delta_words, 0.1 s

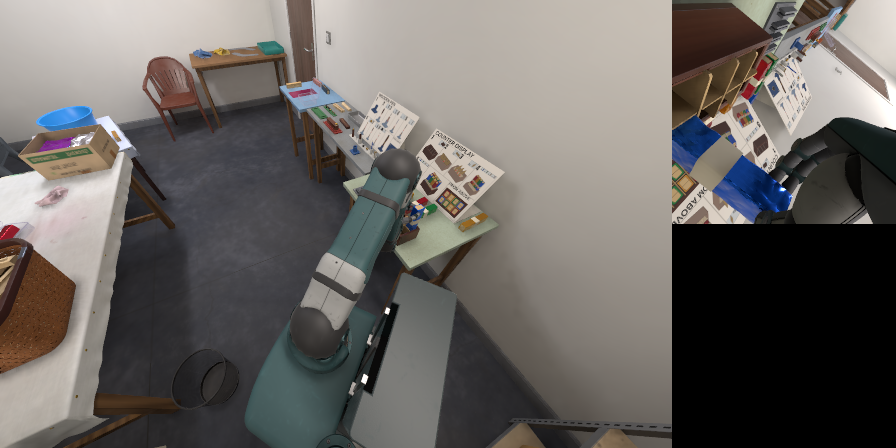R 320 670 631, 93 10 35, -35 0 94, 26, tips 15 25 124, 24 66 126, 6 66 125. Base. Head -64 50. Camera 855, 0 77 64, 100 0 0

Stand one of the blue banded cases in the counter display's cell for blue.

R left 1 down 16 away 1 tipaway 0 close 15t500507499i499496499m500497499 B500500500
